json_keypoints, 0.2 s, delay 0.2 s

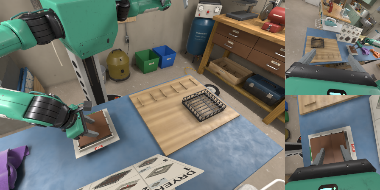R 529 -320 941, 5 46 -89, 93 -34 -12, 53. L 453 282 1275, 63 -59 -51, -58 -79 21, 110. Camera 878 -409 1430, -48 52 -71, 73 68 1
{"right": {"points": [522.3, -374.9, 1047.3, 494.6, -307.8, 944.9, 563.2, -332.6, 936.5]}, "left": {"points": [377.9, 353.3, 1336.1, 415.8, 231.0, 1289.0, 490.7, 333.7, 1261.9]}}

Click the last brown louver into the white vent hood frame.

{"right": {"points": [532.6, -358.6, 1071.6, 504.1, -291.5, 969.4, 573.0, -316.4, 960.5]}, "left": {"points": [379.0, 352.1, 1336.1, 417.0, 229.8, 1288.9, 491.9, 332.5, 1261.9]}}
